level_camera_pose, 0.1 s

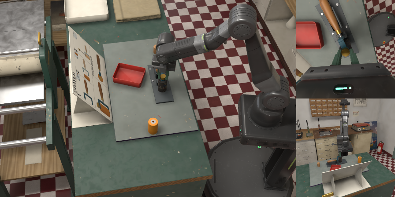R 87 1368 1175, 0 100 0, 98 0 -18, 26. Base. Camera 1492, 1 80 60, 100 -1 0
R522842544500600500598500482026 B500500500

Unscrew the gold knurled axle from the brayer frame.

R522842544500600500596500529000
